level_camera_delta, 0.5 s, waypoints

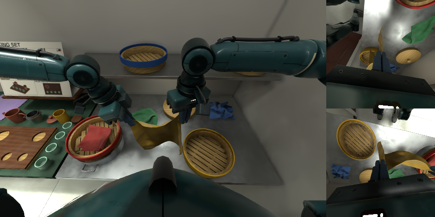R 69 315 255, 0 100 0, -92 0 -38, 2. L -110 335 261, 33 94 5, -7 -3 100, 2. Base. Head 0 46. Camera 611, 0 72 70, 100 0 0

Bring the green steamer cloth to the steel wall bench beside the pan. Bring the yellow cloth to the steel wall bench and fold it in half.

R495529482500465500502 L480502483497511519498 B500500500 E501500
